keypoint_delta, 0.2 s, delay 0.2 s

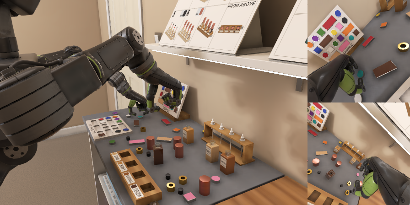R 23 235 634, 0 100 1, 90 0 43, 18, tips 17 24 106, 17 70 108, 6 43 74, -10 40 66, -21 39 60. L -87 434 1121, 0 100 0, -99 0 -16, 18, tips 17 -23 107, 17 -70 108, 6 -43 74, -10 -40 66, -21 -39 59. Base. Camera 448, -1 31 95, 100 4 0

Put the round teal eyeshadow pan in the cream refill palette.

R500500500i500500500m500500500r500500500l500500500 L503513503494500498503500499t500500500i500500500m500500500r500500500l500500500 B500500500
